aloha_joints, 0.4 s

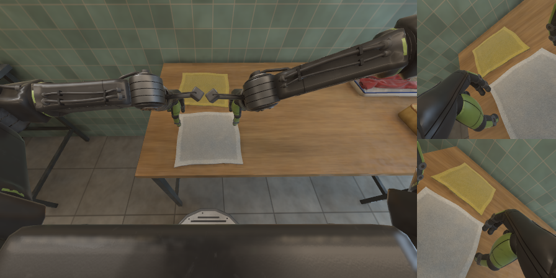R joints 117 30 -125 124 56 -63 105, 455 -91 131, 2 2 -100, 100 0 2, 47, tips 15 16 125, 24 78 125, 6 78 125, -10 41 66, -21 39 60. L joints 86 42 -90 124 50 -83 86, 453 104 129, 0 -5 -100, -100 0 0, 47, tips 15 -16 125, 24 -78 125, 6 -78 125, -10 -40 66, -22 -40 59. Torso joints 406. Base. Head 0 57. Camera 93 1 541, 54 0 -84, 0 -100 0
[1.507, 0.728, -1.572, 2.172, 0.866, -1.447, 1.504, 0.49, 0.015, -0.016, 0.125, 0.024, -0.078, 0.125, 0.006, -0.078, 0.125, -0.010, -0.040, 0.066, -0.022, -0.040, 0.059, 2.042, 0.531, -2.174, 2.161, 0.980, -1.105, 1.831, 0.49, 0.015, 0.016, 0.125, 0.024, 0.078, 0.125, 0.006, 0.078, 0.125, -0.010, 0.041, 0.066, -0.021, 0.039, 0.060, 0.406, 0.000, 0.000, 0.000, -0.002, 0.999]

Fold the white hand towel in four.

[1.460, 0.725, -1.597, 2.170, 0.803, -1.429, 1.523, 0.49, 0.015, -0.016, 0.125, 0.024, -0.077, 0.125, 0.006, -0.077, 0.125, -0.010, -0.040, 0.066, -0.021, -0.040, 0.059, 1.985, 0.525, -2.190, 2.154, 0.909, -1.106, 1.865, 0.49, 0.015, 0.016, 0.125, 0.024, 0.077, 0.125, 0.006, 0.077, 0.125, -0.010, 0.041, 0.065, -0.021, 0.039, 0.059, 0.406, 0.000, 0.000, 0.000, -0.002, 0.999]
